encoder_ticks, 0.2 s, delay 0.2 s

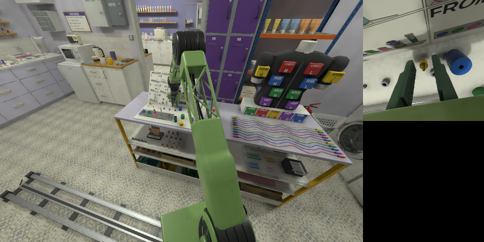R joints 2 45 89 0 46 30, 945 -24 875, 0 0 -100, -52 -85 0, 30. Torso joints 564. Base. Head -16 40. Camera 22 172 1495, 74 -21 -64, -27 -96 0
2065,2558,3058,2044,2573,2391,30,564,0,0,2048,1870,2502

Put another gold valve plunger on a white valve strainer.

2065,2558,3058,2045,2573,2385,11,564,0,0,2048,1869,2502
